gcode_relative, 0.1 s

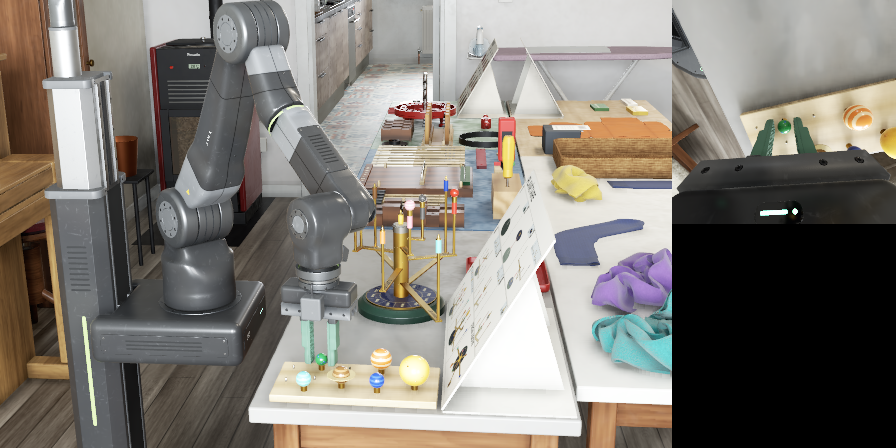R 362 -390 815, 0 0 -100, 99 -17 0, 27. Camera 566 -1750 1435, -12 95 -28, 99 12 -2

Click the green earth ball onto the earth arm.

G91 G1 X0.0 Y0.0 Z0.0 A0.0 B0.0 C0.0 S0.0
